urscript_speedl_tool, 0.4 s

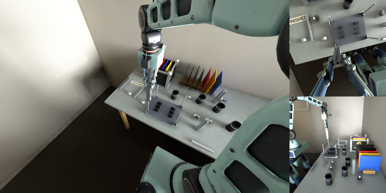R 25 367 375, 2 100 0, 89 -1 -46, 24. Base. Head 28 52. Camera 698, 0 79 62, 100 0 0

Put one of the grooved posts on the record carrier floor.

speedl(in_tool([0.001, -0.001, 0.089, 0.00, 0.00, 0.00]), a=5)
rq_move(253)
set_base([0.000, 0.000, 0.000])
set_head([0.00, 0.00])
